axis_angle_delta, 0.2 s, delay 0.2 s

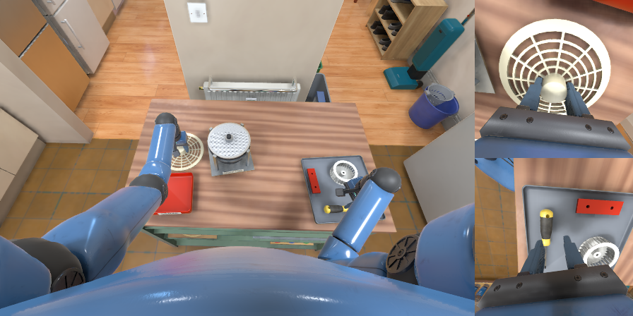R 345 -415 90, 8 4 -100, 96 28 8, 39. L 624 252 23, 10 0 -100, -7 100 -1, 46. Base. Head -1 61. Camera 95 -1 873, 49 -1 -87, -2 -100 0

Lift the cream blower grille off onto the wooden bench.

right position: -1.5 -2.7 0.2; rotation: -0.10 0.31 -0.95 14.1
left position: 0.0 -0.1 -0.2; rotation: -0.45 0.80 -0.41 0.1; gripper: 3.6
base: 0.0 0.0 0.0
